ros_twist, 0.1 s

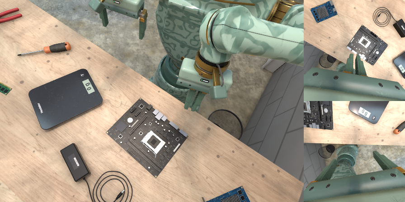R 346 -222 207, 0 0 -100, 0 -100 0, 110. L 507 44 197, 31 4 -95, 7 -100 -2, 8. Camera 733 -18 642, -40 -8 -91, -35 93 8

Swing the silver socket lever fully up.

right_twist: {linear: {x: 0.000, y: 0.000, z: 0.000}, angular: {x: 0.00, y: 0.00, z: 0.00}}
right_gripper: {position: 0.110}
left_twist: {linear: {x: 0.163, y: -0.069, z: -0.172}, angular: {x: 0.01, y: -0.44, z: 0.06}}
left_gripper: {position: 0.009}
